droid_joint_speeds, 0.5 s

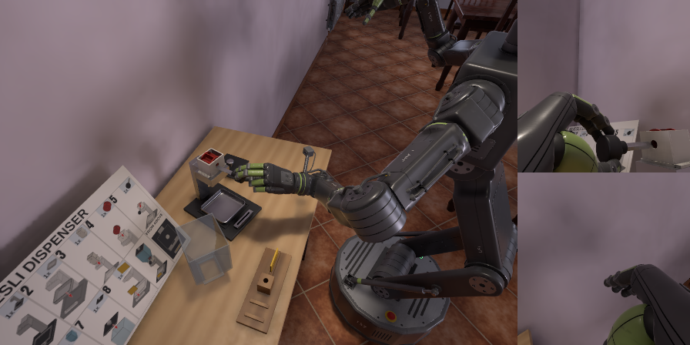R joints 55 47 -14 119 -127 88 -95, 528 -231 435, 43 65 -63, 86 -51 6, 96, tips 15 -12 123, 21 106 124, 4 106 125, -13 107 122, -28 104 102. L joints 33 77 -79 113 -45 -102 152, 437 512 212, 83 49 -27, 4 -54 -84, 26, tips 15 -24 124, 24 -65 126, 6 -65 125, -10 -43 56, -22 -42 51. Torso joints 460. Base. Camera 28 910 762, 48 -55 -69, -76 -65 -1

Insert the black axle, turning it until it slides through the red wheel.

[0.00, 0.00, -0.01, -0.01, 0.00, 0.00, 0.00, 0.00, 0.000, 0.000, 0.000, 0.000, 0.000, 0.000, 0.000, 0.000, 0.000, 0.000, 0.000, 0.000, 0.000, 0.000, 0.000, 0.01, -0.08, -0.02, -0.16, -0.16, 0.03, -0.11, 0.89, 0.000, 0.000, 0.000, 0.000, 0.000, 0.000, 0.000, 0.000, 0.000, 0.000, 0.000, 0.000, 0.000, 0.000, 0.000, 0.000, 0.000, 0.000, 0.002]
